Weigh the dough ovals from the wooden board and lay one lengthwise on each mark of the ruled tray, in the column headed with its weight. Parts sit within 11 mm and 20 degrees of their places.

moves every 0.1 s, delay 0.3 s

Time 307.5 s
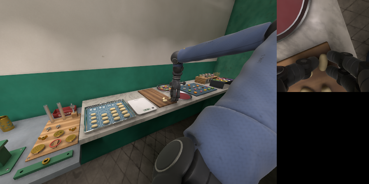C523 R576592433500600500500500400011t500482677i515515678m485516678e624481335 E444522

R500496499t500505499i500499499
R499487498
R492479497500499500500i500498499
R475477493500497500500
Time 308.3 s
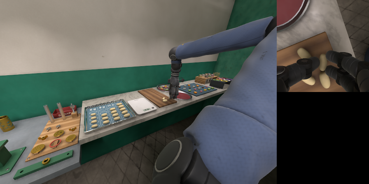C523 R564583430500600500504500400009t500483677i515514678m485515678e620476335 E444522

R448494488500495501500e484496517
R448496488500496501500e474484513
R448497487500496501500e473485514
R449499487500495501500
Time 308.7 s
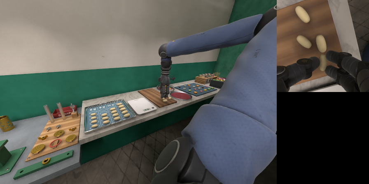C523 R542581425501600501511501401009t500483677i515514678m485515678e614474341 E444522

R449501488500495501500
R450504488499495501500
R453508488499496501500
R462514490500496501500
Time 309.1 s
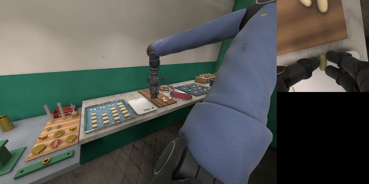C523 R520581420501600501518500402009t500483677i515514678m485515678e603469348 E444522

R474519493
R487518496
R497512498
R501505499500499501500
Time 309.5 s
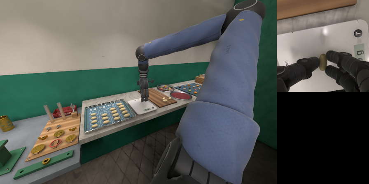C523 R507587417501600500522500403009t500483677i515514678m485515678e595471358 E444522

hold
hold
hold
hold
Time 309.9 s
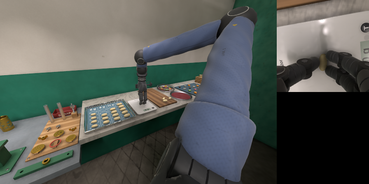C523 R506591417500600500523500403009t500483677i515514678m485515678e596473360 E444522

hold
R501498498
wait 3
Rt500502499i500499500m500498499
Rt500501500i500499500m500499500
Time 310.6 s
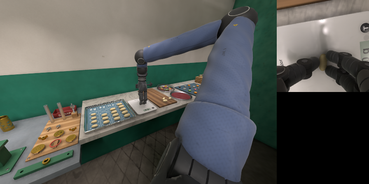C523 R506591417500600500523500403009t500483677i515514678m485515678e596473359 E444522

Rt500499500i500501500m500501500
Rt500497500i500502500m500503500
Rt500496500i500504500m500504500
Rm500504500
Ri500503500
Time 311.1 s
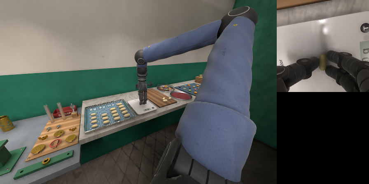C523 R506591417500600500523500403013t500481677i515516678m485517678e596473359 E444522

Ri500502500
hold
hold
hold
hold
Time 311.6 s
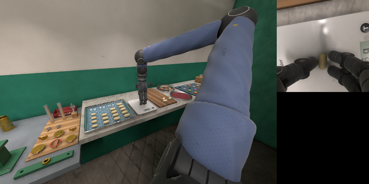C523 R506591417500600500523500403019t500479677i515519678m485520678e596473359 E444522

R500499499t500506500i500495500m500494500
R500500499
Rt500506500i500495500m500494500
Ri500494500m500494500
Rt500503499i500498499m500497499
Rt500504498i500497498m500497498
Ri500498498m500498498
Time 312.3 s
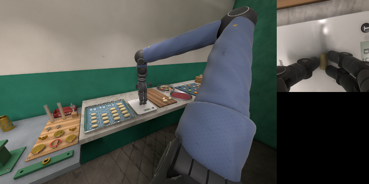C523 R506591417500600500523500403009t500483677i515515679m485515679e596473360 E444522

R500497499
R498488498
R492479496
R475477492500498501500
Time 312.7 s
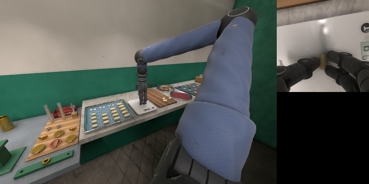C523 R506591417500600500523500403009t500484677i515515678m485515678e596473360 E444522

R458482488500496500500
R448488486500496500500e462487513
R445492485500496500500
R445494485500496501500
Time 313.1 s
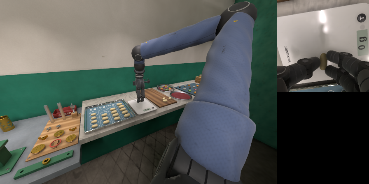C523 R495583414500600500526500403008t500484677i515515678m485515678e589469360 E444522

R445496485500496501500e464503522
R445498485500496501500e465509526
R446500485500496501500e461505521
R446500485500497501500e460505520
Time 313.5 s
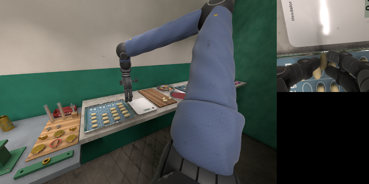C523 R472581409501600500532500405008t500484677i515515678m485515678e571464366 E444522

R446500484500497502500e461509521
R447502485500496502500e458506516
R447503486500496501500
R445505485500496501500
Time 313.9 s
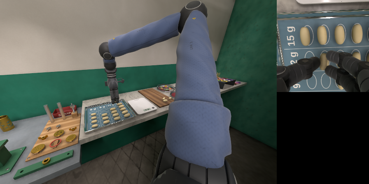C523 R449582403501600500537500407008t500484677i515515678m485515678e552465375 E444522

R446508486500496501500e452507511
R454515487500496501500e462523523
R464521490500497502500e471533529
R480521495e485534528
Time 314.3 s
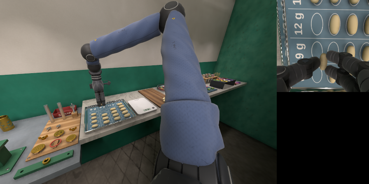C523 R425585397501600500542500409008t500484677i515515678m485515678e530464377 E444522

R493516498e497530524
R500508498500500501500e501520516
R501502498
hold
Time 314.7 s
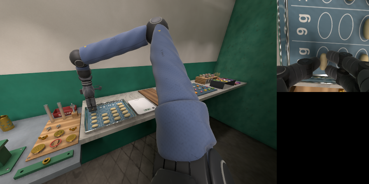C523 R415594395500600500545500411008t500484677i515515678m485515678e522476387 E444522

hold
Rt500503499i500499500
Rt500501500m500499500
Rt500499500i500501500m500501500
Rt500498500i500502500m500502500
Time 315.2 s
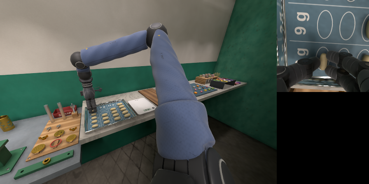C523 R415595394500600500545500411008t500484677i515515678m485515678e523478389 E444522

Rt500498500m500502500
hold
Rt500499500m500501500
hold
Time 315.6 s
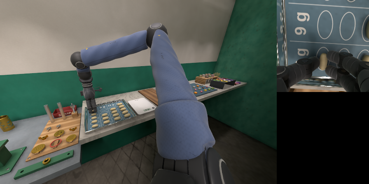C523 R415595394499600500545500411011t500482677i515517678m485516678e523478389 E444522

hold
R502487499t500495500i500504500m500505500
R506476501500499500500
R522473505500498500500i500504500m500504500
R539477510500497500500
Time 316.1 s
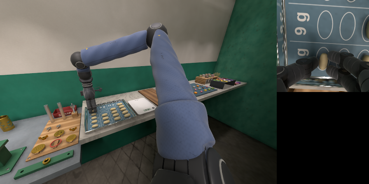C523 R416594394500600500545500411014t500481677i515517678m485517678e523477388 E444522

R551482514500497500500e549507502
R553487515500496499500e549511502
R553491516500496499500e548513501
R553492515500497499500e548515501
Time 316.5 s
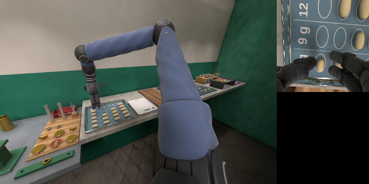C523 R427584398499600500548501412023t500476677i515522678m485522678e540476387 E444522

R554493515500497499500
R554495515500496498500
R551496514500497498500
R548496513501497499500e539513493
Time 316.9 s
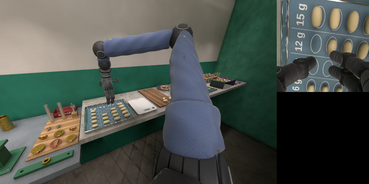C523 R453580406498600500553501415023t500476677i515522678m485522678e562483387 E444522

R547497513501497499500e536505487
R547497513501497498500e534499482
R548497513500497498500e532497480
R549497514500497499500e531489474
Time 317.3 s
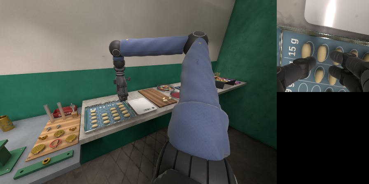C523 R471579411498600500557501417023t500476677i515522678m485522678e580488383 E444522

R550498515501497499500e527476465
R552498515501497499500e520466457
R554497515501497499500e514461452
R556497515501497499500e514470458
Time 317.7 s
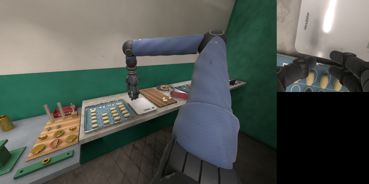C523 R492579417499600499560500420023t500476677i515522678m485522678e594484371 E444522

R556498515501496499500e518488471
R555501516500496499500e520500481
R554501516500497500500e519502484
R554500515501497499500e517501484
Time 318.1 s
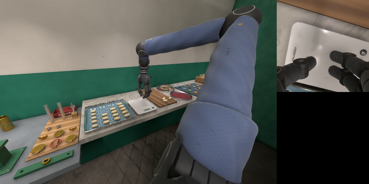C523 R518579425500600500565500424023t500476677i515522678m485522678e601472353 E444522

R554500515501496499500
R553502515501496499500
R554503516501497499500
R554504516501497499500
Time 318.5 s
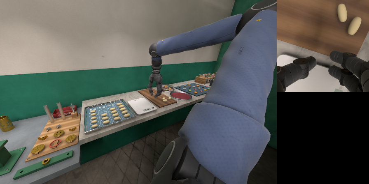C523 R538580431499600500568500427023t500476677i515522678m485522678e609472345 E444522

R550506515500497499500
R541508511500497498500
R529508508501498498500
R514504504501499499500
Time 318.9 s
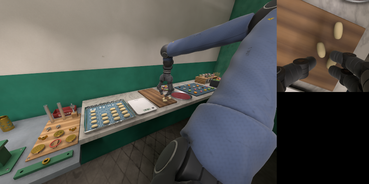C523 R562582438499600500572501431023t500476677i515522678m485522678e613473340 E444522

hold
hold
hold
hold
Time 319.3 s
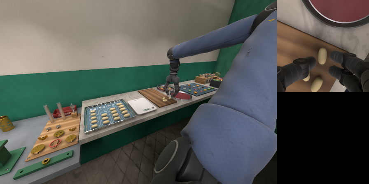C523 R572585441500600499574500433023t500476677i515522678m485522678e614473340 E444522

hold
hold
R499498499
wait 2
R500500499
R499508499
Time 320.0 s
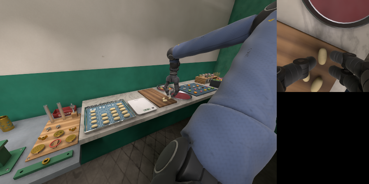C523 R572585441500600500574500432023t500476677i515522678m485522678e614473340 E444522

R499515499501501500500
R500516499
R500511499
R500504498
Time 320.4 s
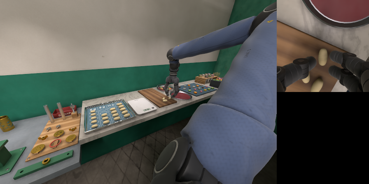C523 R572590441500600500573500432023t500476677i515522678m485522678e615475341 E444522

R500500498
hold
hold
hold
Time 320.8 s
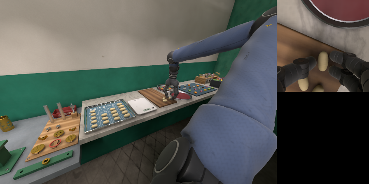C523 R572592441500600500573500432023t500476677i515522678m485522678e616477341 E444522

hold
Rt500506500i500495500m500495500
hold
Rt500506500i500495500m500495500
Rt500506500i500494500m500494500
Rt500502499i500498499m500499499
Rt500504498i500497499m500497499
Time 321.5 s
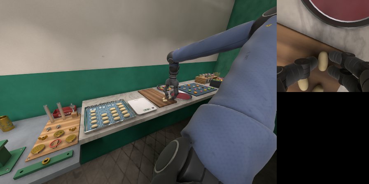C523 R572592441500600500573500432015t500481677i515518678m485518678e616477342 E444522

R499494499i500497498
R498484499500501500500t500506498i500496499m500496499
R489478495
R472478488500502500500
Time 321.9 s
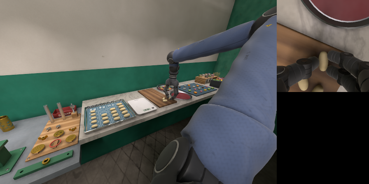C523 R571591441500600500573500432012t500482677i515517678m485517678e616477341 E444522

R459482484500503500500
R454486482500504500500
R452491482499504501500
R451494482499503501500
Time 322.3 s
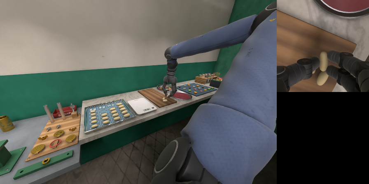C523 R559582436501600501570500429011t500483677i515517679m485517678e613473340 E444522

R452496481499503500500
R451496480500503500500
R451498481500504501500
R452500482500504501500
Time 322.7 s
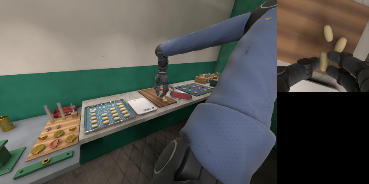C523 R540580430501600500567500426011t500484677i515517679m485517678e609472345 E444522

R452502482499503501500
R452504481499503501500
R457509483500503501500
R467517486500503501500
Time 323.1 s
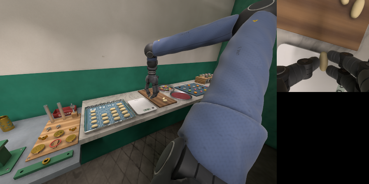C523 R520581422501600500563499422011t500484677i515517679m485517678e602472352 E444522

R480519492
R492517496
R499511498
hold
